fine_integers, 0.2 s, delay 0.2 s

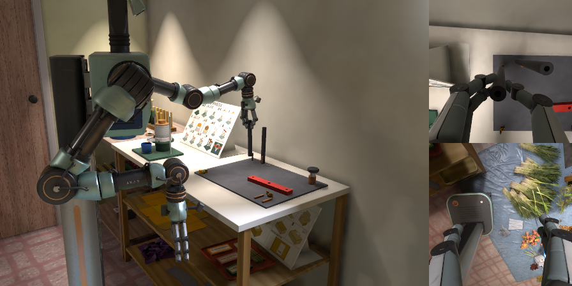R 185 -261 825, 0 -6 -100, 1 -100 6, 126, tips 0 -75 146, 12 74 147, -12 74 147. L 676 451 1016, 13 5 -99, 35 -94 0, 10, tips 0 14 145, 12 -14 146, -12 -12 147. Base. Camera 33 -1252 1426, 25 93 -27, 97 -26 1
18518,-26106,82486,30805,151,35,12610,0,-7494,14556,1152,7367,14672,-1151,7367,14672,67612,45137,101603,-30620,-5503,-2116,972,0,1395,14473,1152,-1354,14611,-1151,-1219,14660,0,0,0

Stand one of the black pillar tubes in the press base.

18517,-26124,82479,30798,150,29,12610,0,-7487,14559,1152,7360,14675,-1152,7360,14675,66565,46323,106277,-30416,-6371,-2080,0,0,-888,13344,1152,387,13846,-1152,741,13783,-4,-4,-1
